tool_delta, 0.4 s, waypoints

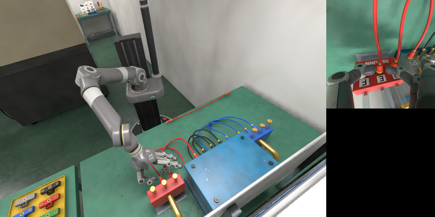R -107 705 272, 42 87 -26, 84 -26 47, 24, tips 0 -24 157, 30 107 170, 0 22 160, -30 108 170. Base. Camera 811, -9 70 71, 99 12 0

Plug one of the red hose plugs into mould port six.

R577578427530488543502t500499501i500517487m500501500r500516487 B500500500
